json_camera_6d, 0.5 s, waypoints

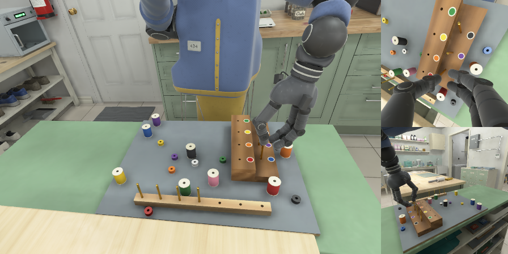R 216 33 585, -20 81 55, 97 7 25, 13, tips 0 -18 176, 15 17 178, -15 17 178. Camera 509, -9 -79 -61
{"arm": {"position": [0.216, 0.033, 0.585], "rotation": [-0.161, -0.584, 0.796, 0.966, 0.072, 0.248], "gripper": 0.013, "thumb": [0.000, -0.018, 0.176], "index": [0.015, 0.017, 0.178], "middle": [-0.015, 0.017, 0.178]}}

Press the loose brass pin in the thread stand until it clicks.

{"arm": {"position": [0.213, 0.017, 0.572], "rotation": [-0.160, -0.586, 0.795, 0.968, 0.067, 0.244], "gripper": 0.013, "thumb": [0.000, -0.019, 0.176], "index": [0.015, 0.017, 0.178], "middle": [-0.015, 0.017, 0.178]}}
